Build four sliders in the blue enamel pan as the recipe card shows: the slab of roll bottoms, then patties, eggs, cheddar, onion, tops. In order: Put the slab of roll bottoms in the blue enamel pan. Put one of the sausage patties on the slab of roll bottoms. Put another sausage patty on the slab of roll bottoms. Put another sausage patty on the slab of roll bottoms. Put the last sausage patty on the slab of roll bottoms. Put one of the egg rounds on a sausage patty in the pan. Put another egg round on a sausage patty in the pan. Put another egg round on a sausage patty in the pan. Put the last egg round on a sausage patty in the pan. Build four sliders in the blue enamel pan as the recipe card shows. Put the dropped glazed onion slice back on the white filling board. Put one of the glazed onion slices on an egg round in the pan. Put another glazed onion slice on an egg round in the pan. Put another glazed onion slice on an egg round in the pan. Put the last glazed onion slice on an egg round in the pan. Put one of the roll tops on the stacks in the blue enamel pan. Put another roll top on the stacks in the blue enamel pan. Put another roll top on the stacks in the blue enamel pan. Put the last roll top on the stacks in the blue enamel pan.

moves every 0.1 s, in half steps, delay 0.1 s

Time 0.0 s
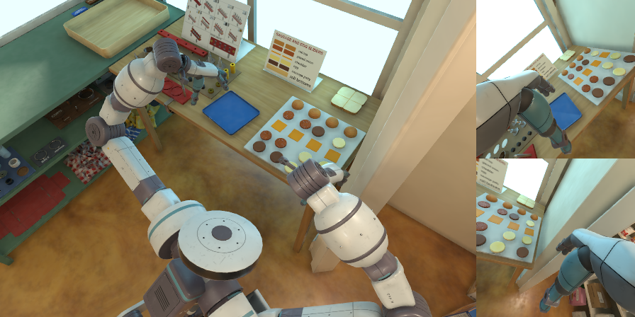C557 R559732371499600500583500556119t521486652i530630654m506630655e600729274 L463717470500600499418500443119t521514652i530370654m506370654e357738445

hold
R500498500 L500498500
R498492499e498494499 L500492500e498492499
R498484499e498488499 L499486498e498486499
R499478498e496480499 L497478497e497478497
R499474498e495476497 L498472499e495470497
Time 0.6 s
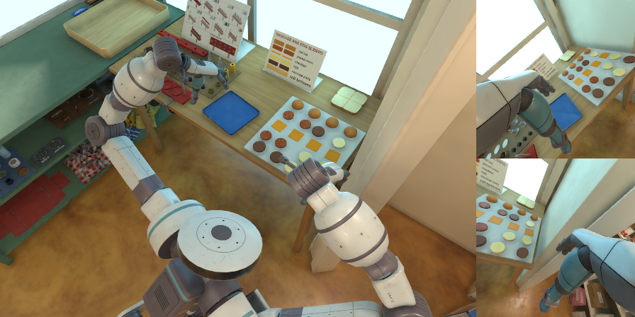C557 R559730371499600500583500556119t521486652i530630654m506630655e600727274 L462715470500600499418500443119t521514652i530370654m506370654e357736445

R498466499e493468496 L498466499e493460494
R498460499e492464498 L498460499e491454494
R498454499e492462498 L498454499e490448491
R500448500501500498500e490458499 L499448498501500498500e490442489
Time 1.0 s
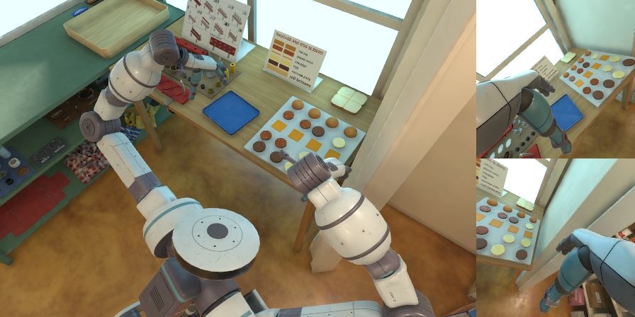C557 R558723371499600500583501556119t521486652i530630654m506630655e599721274 L462708470500600499418500443119t521514652i530370654m506370654e355728443

R500448500e492460500 L501450498e490442489
R499454498e492460498 L500454500e492446492
R500456500e493462496 L500456500e493448494
R502458501e493462496 L500458500e491450494
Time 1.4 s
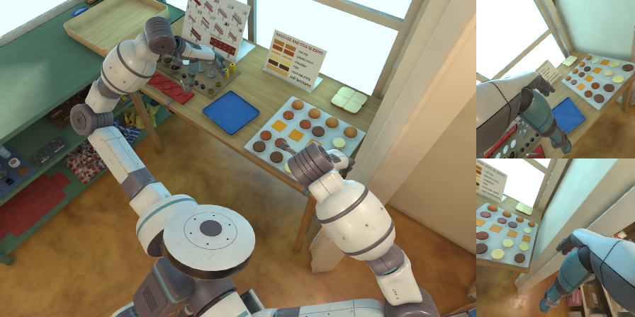C557 R558711370500600500583500556119t521486652i530630654m506630655e596710274 L462696470501600499418500443119t521514652i530370654m506370654e353712441

R500458500e493462496 L500458500e491450494
R498458499e493462496 L500458500e491450494
R498456499e493460496 L500456500e493448494
R500456500e493460496 L500456500e493448494
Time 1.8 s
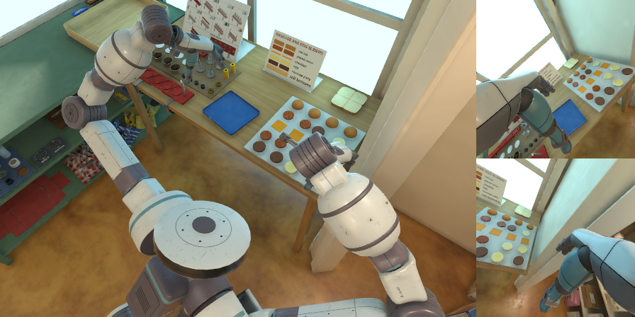C557 R558701370500600500583500556119t521486652i530630654m506630655e595701273 L462686470501600499418500443119t521514652i530370654m506370654e351701439

R502456501e493462496 L500456500e494448492
R500458500e494464498 L500458500e494452492
R500462500e494466498 L500462500e493454494
R500462500e495464497 L500462500e493454496
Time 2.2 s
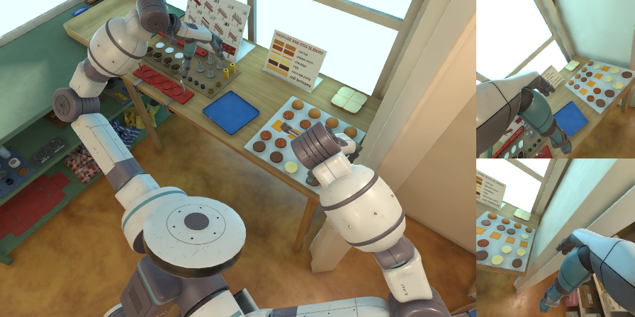C557 R558692370500600500583500556119t521486652i530630654m506630655e593693273 L462677470501600499418500443119t521514652i530370654m506370654e350690437

R500458500e493460496 L500458500e495450495
R500456500e493460496 L502458501e495452495
R502456501e494462498 L502456501e498450493
R501458502e494464498 L501458502e498452493
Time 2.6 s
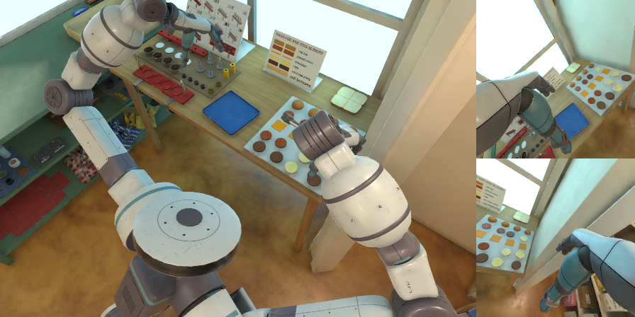C557 R558684370500600500583500556119t521486652i530630654m506630655e592687272 L462669470501600499418500443119t521514652i530370654m506370654e349681436

R499464502e494466498 L500462500e495458495
R500464500e497466497 L500464500e497460497
R500458500e494464498 L500458500e497454495
R500460500e495464497 L500460500e497456495
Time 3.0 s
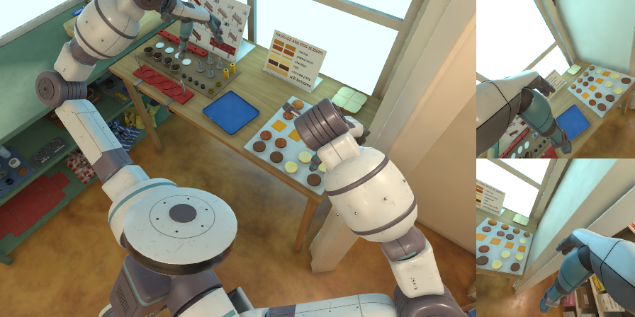C557 R558676371500600500583500556119t521486652i530630654m506630655e591679272 L462661470501600499418501443119t521514652i530370654m506370654e349672435

R500464500e497466497 L500464500e497460495
R500462500e497466497 L500464500e497460497
R500458500e496462499 L500458500e497454495
R502456501e494460498 L500456500e497452495
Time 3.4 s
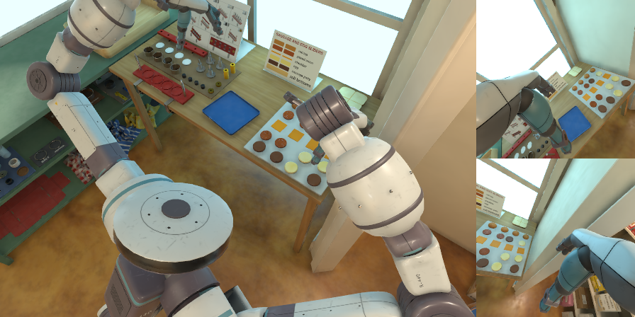C557 R558667371500600500583500556119t521486652i530630654m506630655e590671272 L462652470501600500418501443119t521514652i530370654m506370654e348662434

R502454501e494460498 L500454500e499452496
R500456500e494460498 L500456500e499452496
R498458499e496462499 L500456500e497452495
R500456500e494460498 L500456500e497450495
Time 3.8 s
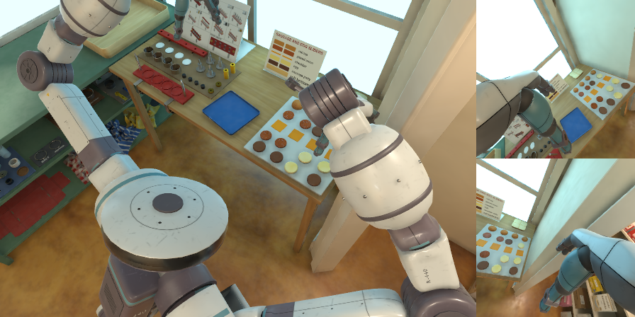C557 R558658371500600500583500556119t521486652i530630654m506630655e588662271 L462643470501600500418501443119t521514652i530370654m506370654e348652433

R500452500e494458498 L500454500e498450493
R500456500e494462498 L501456498e497454495
R500460500e494464498 L501458498e497456495
R500462500e495466497 L500462500e495458497
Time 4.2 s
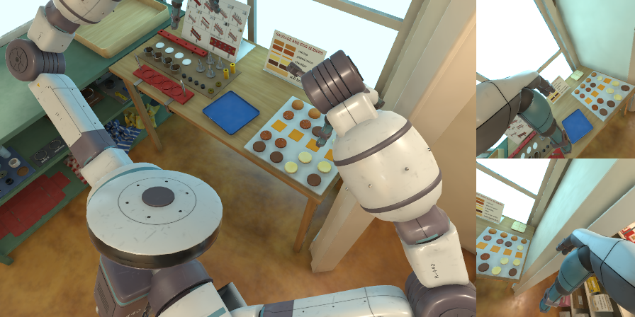C557 R558648371500600500583500556119t521486652i530630654m506630655e587654271 L462633470501600500418500443119t521514652i530370654m506370654e348641432

R500462500e495464497 L499462502e495456497
R498458499e494462498 L499458502e495452495
R500458500e494464500 L500458500e495450495
R500462500e493466496 L500462500e493452494
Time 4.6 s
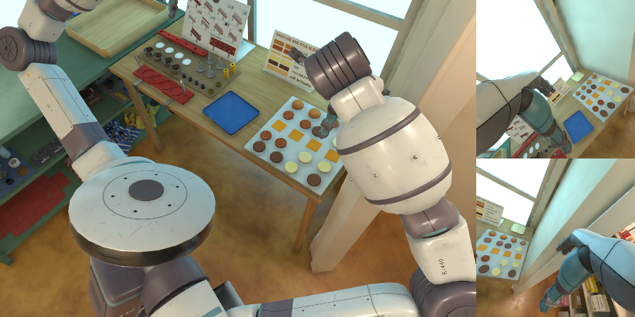C557 R558640371500600500583500556119t521486652i530630654m506630655e586646271 L462625470501600499418500443119t521514652i530370654m506370654e347631431

R500468500e493468494 L502468501e493454496
R502476501e494474492 L502476501e492460498
R501482502e495480495 L502482501e494470498
R503492503 L503492503500500500500e500484500
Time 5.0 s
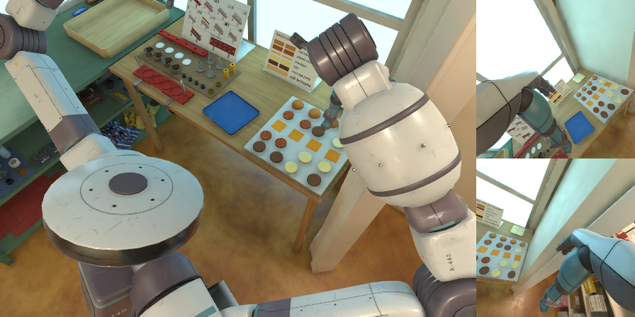C557 R558632371500600500583500556119t521486652i530630654m506630655e585639270 L462618470501600500418500443119t521514652i530370654m506370654e345621430

R503500503499500502500 Le503494503
L501498502500500500500
hold
hold
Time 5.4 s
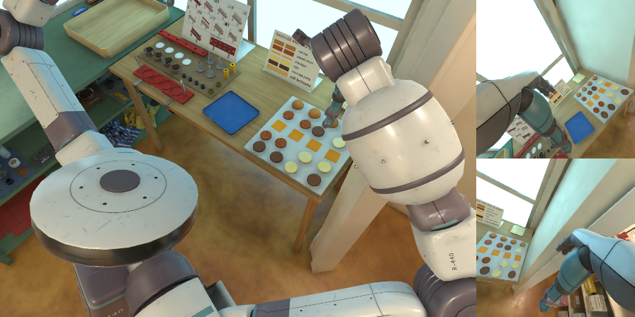C557 R559632371499600500583501556119t521486652i530630654m506630655e584638270 L463617471500600499418500443119t521514652i530370654m506370654e346619430

hold
hold
R497486497501500498500 L497488497
R493466496e492474500 L493468494501500498500e495480497
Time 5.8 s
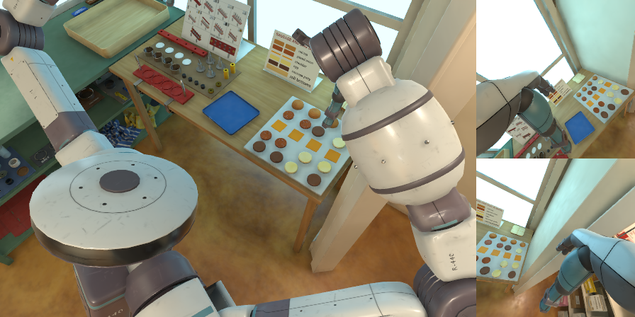C557 R559632371499600500583501556119t521486652i530630654m506630655e584638270 L462617470501600499418500443119t521514652i530370654m506370654e346619430

R491446494502500499500e486458498 L489446493e489458493
R491436494503500497500e480452497 L489436493503500497500e489440489
R495448495e481464501 L495450495e491438487
R502462501500500500500e481474501 L504464501500500500500e495440488
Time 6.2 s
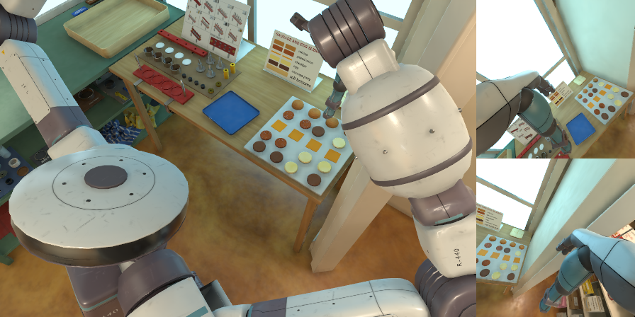C557 R557622370501600501583499556119t521486652i530630654m506630655e582630270 L461607469502600500418502443119t521514652i530370654m506370654e344611428

R511486507497500503500e483484495 L513484507499500502500e498446493
R516512510e492502498 L517506513497500503500e504472501
R510516509
hold
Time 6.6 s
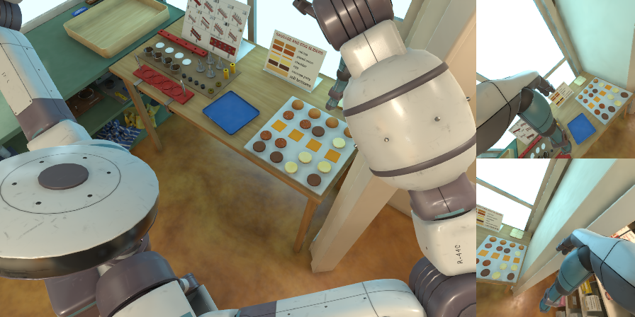C557 R558617371500600500583500556119t521486652i530630654m506630655e578626269 L462602470500600500418500443119t521514652i530370654m506370654e343600426

L497490497
R493488496
R494496498502500501500
R491504512506496502500e500496494
